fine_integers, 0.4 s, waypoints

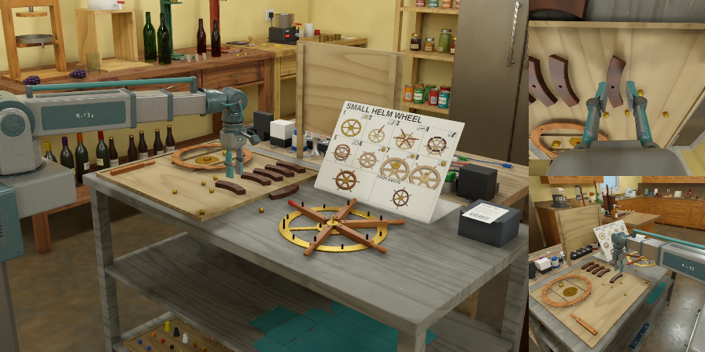R 671 -154 77, 0 -1 -100, -100 -5 0, 30. Camera -557 -1486 703, 67 66 -33, 70 -72 0
67101,-15432,7674,22750,-21628,104,2999

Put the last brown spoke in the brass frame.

63588,-2287,7676,27345,-15507,-32,3002
